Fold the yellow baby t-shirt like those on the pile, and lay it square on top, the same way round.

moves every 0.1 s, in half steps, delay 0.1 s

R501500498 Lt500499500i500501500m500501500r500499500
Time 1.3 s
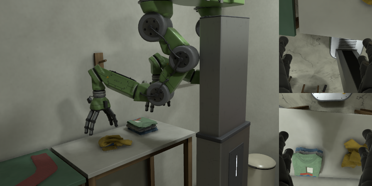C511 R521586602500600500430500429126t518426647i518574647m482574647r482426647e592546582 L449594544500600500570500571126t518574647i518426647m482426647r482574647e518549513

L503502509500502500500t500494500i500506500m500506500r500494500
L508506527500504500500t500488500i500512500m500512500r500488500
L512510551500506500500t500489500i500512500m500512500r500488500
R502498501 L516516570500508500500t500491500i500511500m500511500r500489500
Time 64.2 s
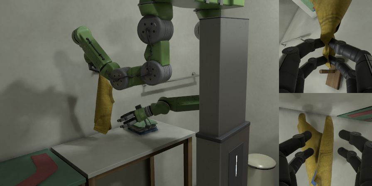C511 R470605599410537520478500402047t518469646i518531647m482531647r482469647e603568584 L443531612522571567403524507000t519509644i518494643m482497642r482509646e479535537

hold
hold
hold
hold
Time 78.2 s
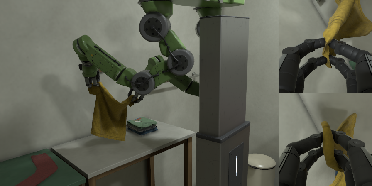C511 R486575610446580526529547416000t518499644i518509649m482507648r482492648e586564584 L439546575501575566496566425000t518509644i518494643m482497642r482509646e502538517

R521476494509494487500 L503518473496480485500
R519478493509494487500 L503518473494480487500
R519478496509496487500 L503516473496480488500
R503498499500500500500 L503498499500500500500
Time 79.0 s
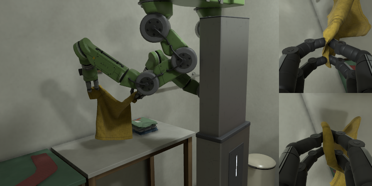C511 R490571609453583529537549421000t518499644i518509649m482507648r482492648e583563584 L439550570499577563514563424000t518509644i518494643m482497642r482509646e506538516

hold
hold
hold
hold
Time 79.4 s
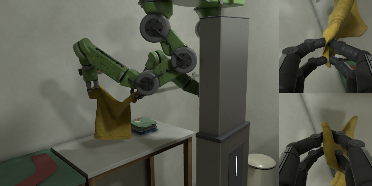C511 R490571609453583529537549421000t518499644i518509649m482507648r482492648e583563584 L439550570499577563514563424000t518509644i518494643m482497642r482509646e506538516

hold
hold
hold
hold
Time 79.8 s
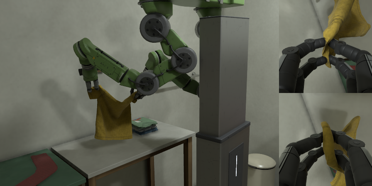C511 R490571609453583529537549421000t518499644i518509649m482507648r482492648e583563584 L439550570499577563514563424000t518509644i518494643m482497642r482509646e506538516

hold
hold
hold
hold
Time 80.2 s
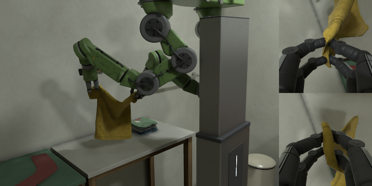C511 R490571609453583529537549421000t518499644i518509649m482507648r482492648e583563584 L439550570499577563514563424000t518509644i518494643m482497642r482509646e506538516

R502498501501498498500 L501502498498498499500
R502496504501498496500 L498504499497494498500
R503492507502498494500 L494508498496490495500e492510502
R502490508500498493500 L492510497494488494500e488512504
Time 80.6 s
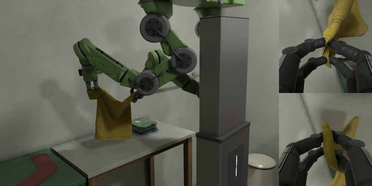C511 R490570610454584529539549422000t518499644i518509649m482507648r482492648e582563584 L438551570498578562517561423000t518509644i518494643m482497642r482509646e506538516

R502492508501496491500 L492512497493488493500
R502492508501496491500 L491512499493488493500
R503492509502496489500 L491512499496488492500
R503490509501498491500 L492510497494486494500
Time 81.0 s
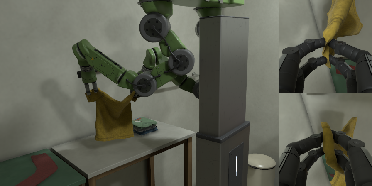C511 R490569612459586529544546423000t518499644i518509649m482507648r482492648e578561585 L436554569498581558527557422000t518509644i518494643m482497642r482509646e504539517

R503490509501498491500 L492512497493486493500
R503490509501496491500 L494512498493488493500
R501490510502496489500 L494512498494488494500
R501490510502496489500 L492510497494486494500
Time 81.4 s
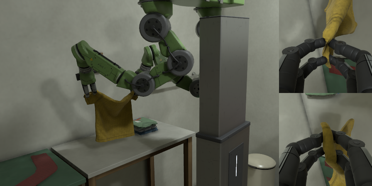C511 R490567614464589528548544424000t518499644i518509649m482507648r482492648e574558586 L434557569497584554537551423000t518509644i518494643m482497641r482509646e502539517

R502492508501496491500 L492512497493486493500
R503492509503496492500 L492512497493488493500
R503490509503498492500 L494510498494488494500
R503490509501498491500 L491510499494488494500
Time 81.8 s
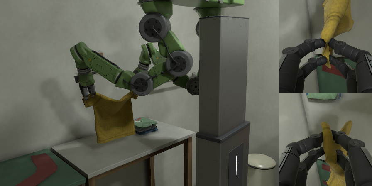C511 R490565616469591529553542426000t518499644i518509650m482507648r482492648e570555587 L431560568496587550547545424000t518509644i518494643m482497641r482509646e501539518

R503492509501496491500 L491512499493488493500
R502492508501496491500 L492512497493488493500
R502492508502498494500 L494510498494490494500
R501494506501498496500 L496506499498492496500
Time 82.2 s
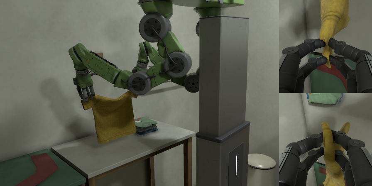C511 R490564618475592529558538428000t518499644i518509649m482507648r482492648e567552587 L429563568497589545556539427000t518509644i518494643m482497641r482509646e499538519

Re500486500 Le497502501
hold
hold
hold
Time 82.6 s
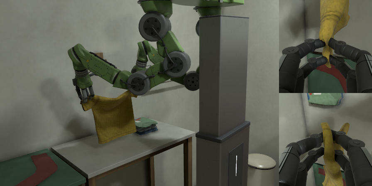C511 R490563619476593529559538428000t518499644i518509649m482507648r482492648e567550588 L428563568497589545558538428000t518509644i518494643m482497641r482509646e498538519

hold
L503498499
hold
hold
hold
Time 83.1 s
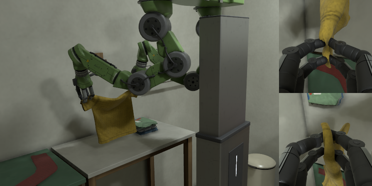C511 R490563619476593529559538428000t518499644i518509649m482507648r482492648e567550588 L429563568497589545558538428000t518509644i518494643m482497641r482509646e498538519

Le494508501
Le491516503
hold
hold
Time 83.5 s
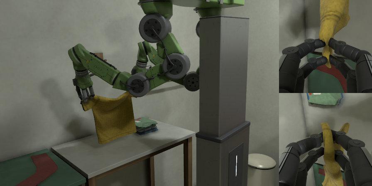C511 R490563618476593529559538428000t518499644i518509649m482507648r482492648e567550588 L429563568497589545558538428000t518509644i518494643m482497641r482509646e497540519

R507500497499500497500 L505500496497500501500
R511502495498500496500e508488498 L509502494494498498500
R514504490495500497500e512484496 L514504490491498499500e495518504
R517506485493500496500 L519506486488498499500
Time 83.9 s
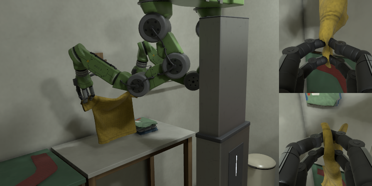C511 R491564618477593528559536428000t518499644i518509649m482507648r482492648e568549587 L429564567497591542559536428000t518509644i518494643m482497641r482509646e498540519

R519510482493500493500 L520510484486498500500
R518506483493500493500 L521506483484498499500
R521510483490500493500 L521508483484498499500
R521508483490500493500e514484497 L520508484484498499500e507498500
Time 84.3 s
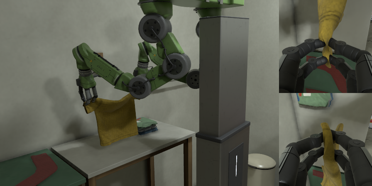C511 R495566614482596523561529426000t518499644i518509649m482507648r482492648e570547587 L433566563497594533560528425000t518509644i518494643m482497641r482509646e499542520

R521510483491500492500e508488498 L520508484484498499500e513494499
R518510483491500492500 L518508483485498497500
R518510483492500494500 L519510482485498497500
R518510483492500494500 L519510482484498499500
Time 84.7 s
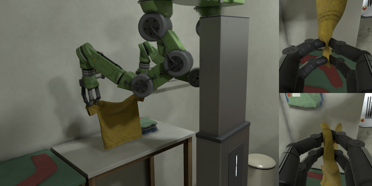C511 R499568610487598516562521424000t518499644i518509649m482507648r482493648e572545587 L437568560498598522561519423000t518509644i518494643m482497641r482509646e502541519

R519508482491500492500 L520508484486498500500
R519508482491500492500 L520508484486498500500
R519510482490500493500 L521508483484498499500
R518510483492500494500 L519508482484498499500
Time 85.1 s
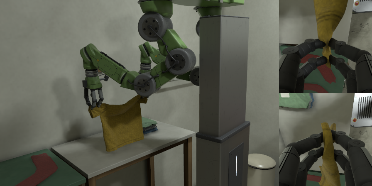C511 R503570607492599510563513423000t518499644i518509649m482507648r482493648e575543586 L441570556497599511563510423000t518509644i518495643m482497641r482509646e505540519

R516508487493500493500 L516508487487500498500
R515506488494500494500 L514506490491500499500
L510504492
L505500496497500501500
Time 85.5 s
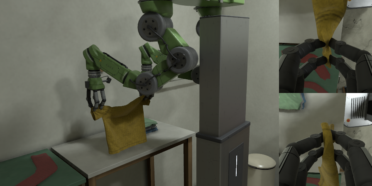C511 R506572604496600506563507423000t518499644i518509649m482507648r482493648e577541586 L443572553498600503563503423000t518510644i518495643m482497641r482509646e507539518

hold
hold
hold
hold
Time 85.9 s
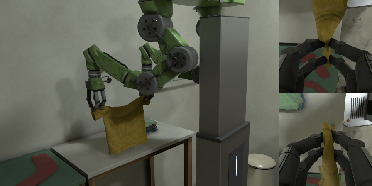C511 R505572604496600506563507423000t518499644i518509649m482507648r482493648e577541586 L444572553498600502563503422000t518510644i518495643m482497641r482509646e508539518

hold
hold
R504498498 L503496499
hold
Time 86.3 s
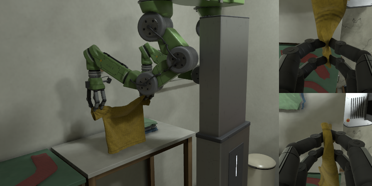C511 R505572604496600506563507423000t518499644i518509649m482507648r482493648e577541586 L444572553498600502563503422000t518510644i518495643m482497641r482509646e508538518

hold
hold
hold
hold
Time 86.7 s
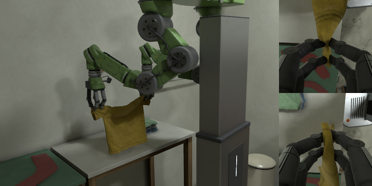C511 R506572604496600506563507423000t518499644i518509649m482507648r482493648e577541586 L444572553498600502563503422000t518510644i518495643m482497641r482509646e508538518

hold
hold
hold
hold
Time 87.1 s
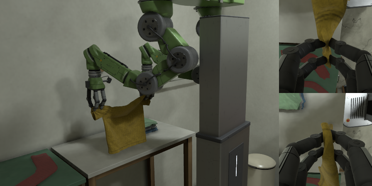C511 R506572604496600506563507423000t518499644i518509649m482507648r482493648e577541586 L444572553498600502563503422000t518510644i518495643m482497641r482509646e508538518

hold
R500502500 L501502498
R500506500 L500506500
R502512501498500499500e502502501 L499514502
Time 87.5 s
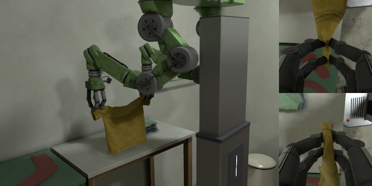C511 R505572604496600506563507423000t518499644i518509649m482507648r482493648e577541586 L443572553498600502563503422000t518510644i518495643m482497641r482509646e507538518

R499518502e502502501 L499520502e503508499
R498526503498500499500e500504500 L498526503502498501500e504506498
R498528503497498501500e500506500 L498528503e504508498
R497530505496500499500e503502499 L497530505e500510500
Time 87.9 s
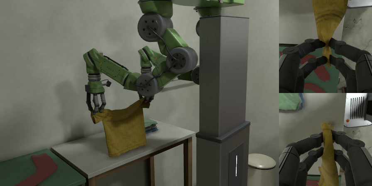C511 R505577604497600504563505423000t518499644i518509649m482507648r482493648e577542586 L443577554498600502564503423000t518509644i518495643m482497641r482509646e508540518

R494528508e500496500 L494528508e496508502
R490528515 L490528515
R485528519 L485528519503500499500
R483528522 L483526522
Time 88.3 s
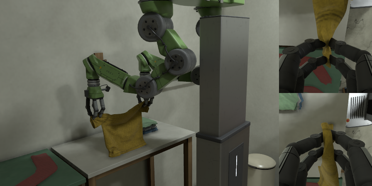C511 R503583607498600503563504422000t518499644i518509649m482507648r482493648e576542586 L441583556498600503564503423000t518510644i518495643m482497641r482509646e507542518

R482526524 L480526523501500498500
R481526526500500500500 L481526526
R481526526 L481526526
R481526526 L481526526503500499500
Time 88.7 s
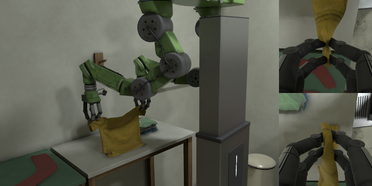C511 R498589612498600502563503423000t518499644i518509649m482507648r482493648e572545588 L436589562499600503564503423000t518509644i518495643m482497641r482509646e502544521

R481526526 L481524526
R481526526 L481524526
R482526527 L481526526
R481526526 L481526526503500499500
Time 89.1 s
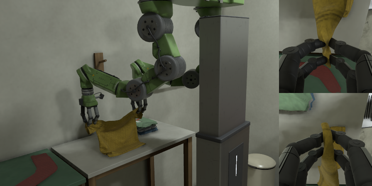C511 R494595618498600502563503423000t518499644i518509649m482507648r482493648e567547590 L431595567500600504564503423000t518509644i518495643m482497641r482509646e497546525

R481524526 L481526526
R481524526 L481526526
R481526526 L481526526
R481526526 L481524526501500498500
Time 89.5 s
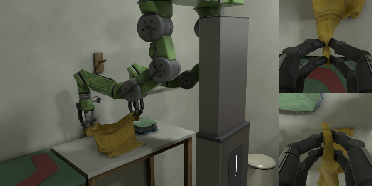C511 R489601624498600502563503423000t518499644i518509649m482507648r482493648e562548593 L427601573501600505564503423000t518509644i518495643m482497641r482509646e492547528

R481526526 L482524524
R482526527 L481524526503500499500
R482526524 L481526526
R481524526 L481526526
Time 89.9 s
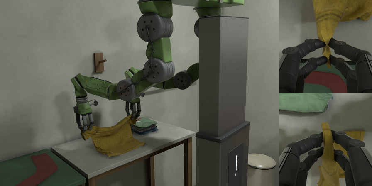C511 R484607629498600502563503423000t518499644i518509649m482507648r482493648e557549596 L422607579502600506564503423000t518509644i518495643m482497641r482509646e486547532

R481526526 L481526526501500498500
R481526526 L481524526
R481526526 L481524526503500499500
R482524524 L482524524504500498500
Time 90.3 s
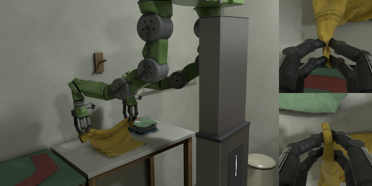C511 R480613635498600502563503423000t518499644i518509649m482507648r482493648e551549600 L417613584504600507564503423000t518509644i518495643m482497641r482509646e480546537

R483524525 L482524524506500494500
R483524525 L482522524506500494500
R483524525 L482522524506500494500
R484520521 L483520522506500494500
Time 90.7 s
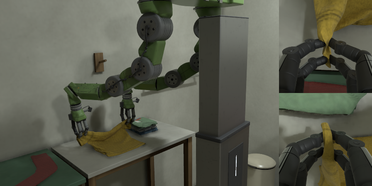C511 R475619640498600502563503423000t518499644i518509649m482507648r482493648e546548603 L413619590508599510564503423000t518509644i518495643m482497641r482509646e473544541

R486516517 L486518517505500496500
R491512513 L491512511504500498500
R497506508e489502509 L496506507504500498500e488490507
R501502503
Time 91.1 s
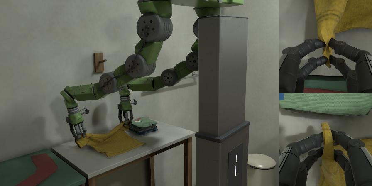C511 R472622644498600502563503423000t518499644i518509649m482507648r482493648e541546607 L410622593511599513564503423000t518509644i518495643m482497641r482509646e467540545

hold
hold
hold
hold
hold
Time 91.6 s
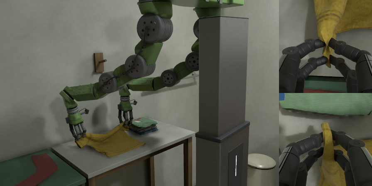C511 R472623644498600503563504423000t518499644i518509649m482507648r482493648e541547607 L410623594511598514564504423000t518509644i518495643m482497641r482509646e466540545

hold
L504498501
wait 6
L503498499
hold
Re499506502 Le498504503
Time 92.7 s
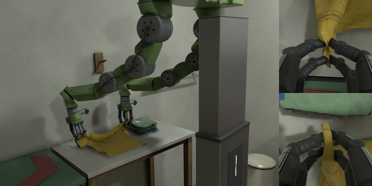C511 R472623644498600503563504423000t518499644i518509649m482507648r482493648e541547607 L410623594511598514564504423000t518509644i518495643m482497641r482509646e466540545

Re499512502 Le500512500
Re499520502 Le500522500
Re499522502 Le500524500
Re499526502 Le500526500
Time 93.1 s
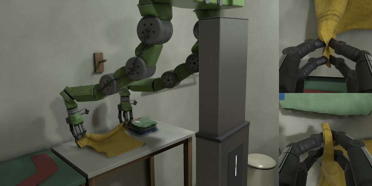C511 R472623644498600503563504423000t518499644i518509649m482507648r482493648e542549607 L410623594511598514564504423000t518509644i518495643m482497641r482509646e466543545

Re499526502 Le500526500
Re499526502 Le500528500
Re496524502 Le497524501
Re495522504 Le496520502
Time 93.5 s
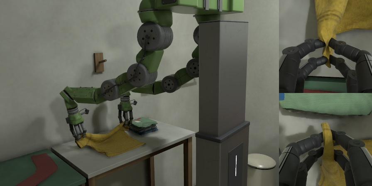C511 R472623644497600503563504423000t518499644i518509649m482507648r482493648e542556606 L410623594511598514564504423000t518509644i518495643m482497641r482509646e468549544

Re495518504 Le496516502
Re495514504 Le496514502
Re495510504 Le495512504
Re495508504 Le495508504
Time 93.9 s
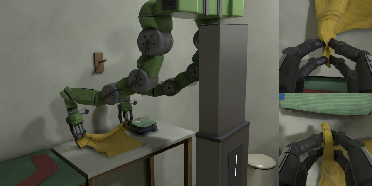C511 R472623644498600503563504423000t518499644i518509649m482507648r482493648e542560606 L410623594511598514564504423000t518509644i518495643m482497641r482509646e468553544

Re495506504 Le495506504
Re495504504 Le495504504
Re495504504 Le495502504
Re496502502 Le495502504
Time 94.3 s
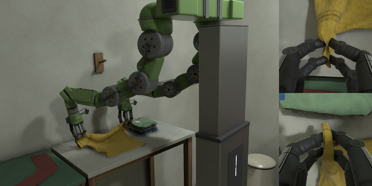C511 R472622644498600503563504423000t518499644i518509649m482507648r482493648e542562606 L410623594511598514564504423000t518509644i518495643m482497641r482509646e468555544

Re496502502 Le496502502
Re496502502 Le496502502
Re496502502 Le495502504
Re496508502 Le496510502
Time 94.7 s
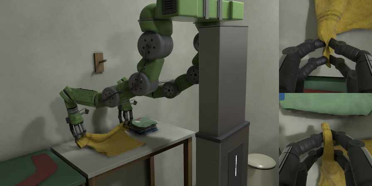C511 R472623644498600503563504423000t518499644i518509649m482507648r482493648e542563606 L410623594511598514564504423000t518509644i518495643m482497641r482509646e468556544

hold
hold
hold
hold
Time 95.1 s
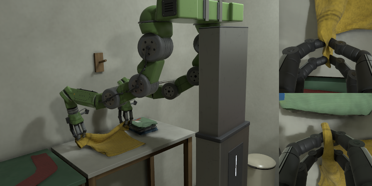C511 R472623644498600503563504423000t518499644i518509649m482507648r482493648e542564606 L410623594511598514564504423000t518509644i518495643m482497641r482509646e468558544

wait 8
R503498499
hold
hold
R501498503 L501498503
R497498508 L497498508
R491498513498500499500 L493498514498500499500
R488500518 L491496518
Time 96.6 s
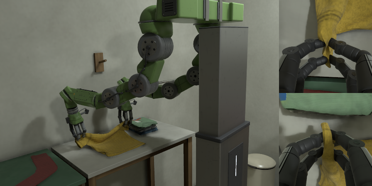C511 R471622645498600503563504423000t518499644i518509649m482507648r482493648e541564607 L409623595511598514564504423000t518509644i518495643m482497641r482509646e468557544

R488500521498500499500 L488496518498500499500
R489500519 L489498519
R489498517498500499500 L489498519
R489498517 L491498518498500499500
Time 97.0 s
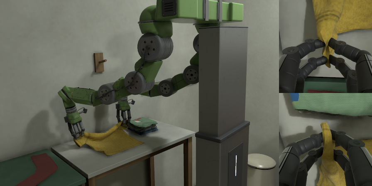C511 R469623649499600501563502423000t518499644i518509649m482507648r482493648e537561610 L407623598513598513564502423000t518509644i518495643m482497641r482509646e463553548

R488498518 L491496518
R489500519498500499500 L489498519497500501500
R492502516 L492502516
R494506513 L494504513
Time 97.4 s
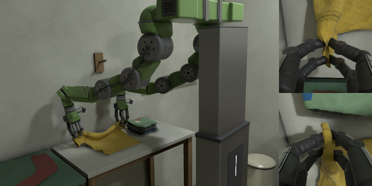C511 R465623653500600500563500423000t518499644i518509649m482507648r482493648e533557614 L404623603513598511564500423000t518509644i518495643m482497641r482509646e459548552

R496514507 L498512506500500500500
R497516505 L499514504
R499518504 L501518503
R501518503 L501516503
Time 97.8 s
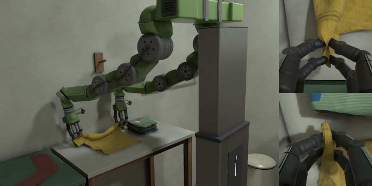C511 R464626655500600500563500423000t518499644i518509649m482507648r482493648e530555616 L402626605514598511563500423000t518509644i518495643m482497641r482509646e455543555

R501514503 L502514501
R502510501 L503508499
hold
hold
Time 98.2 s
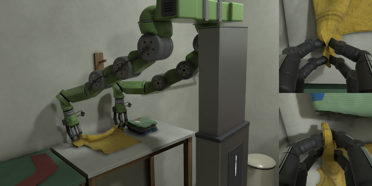C511 R463629656500600500563500423000t518499644i518509649m482507648r482493648e529554617 L401630606513598511563500423000t518509644i518495643m482497641r482509646e452538558

hold
R503498499
L507496497
R503498499
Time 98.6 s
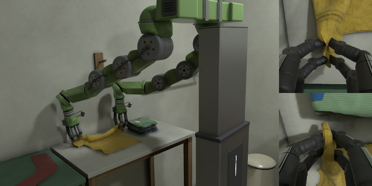C511 R463630656500600500563500423000t518499644i518509649m482507648r482493648e529554617 L401630606513598511563500423000t518509644i518495643m482497641r482509646e452538558

hold
hold
hold
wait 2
R506496499
